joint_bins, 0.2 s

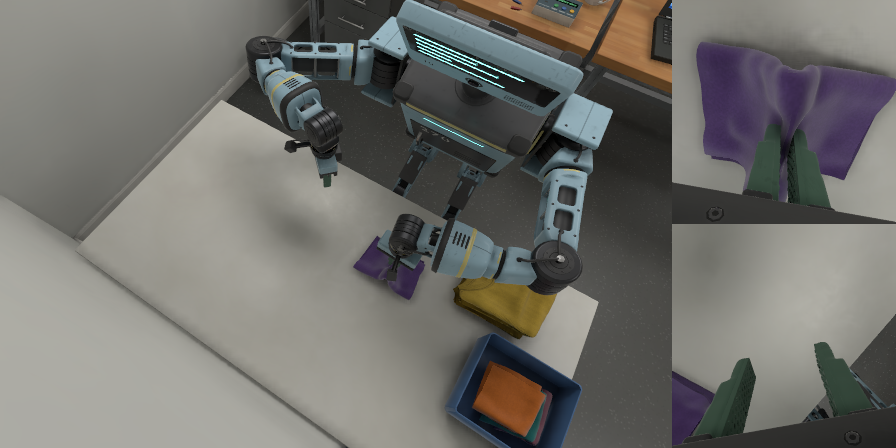R joints 123 62 -83 131 -81 97 -65, 381 -257 966, 0 0 -100, -70 -71 0, 50. L joints 120 18 -97 100 90 -83 80, 469 33 870, 0 0 -100, -3 -100 0, 8. Torso joints 383. Base. Camera 854 73 1898, -35 -22 -91, -54 84 1

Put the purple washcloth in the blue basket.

129 128 129 128 129 129 128 116 138 129 132 129 139 123 126 0 127 128 128 128
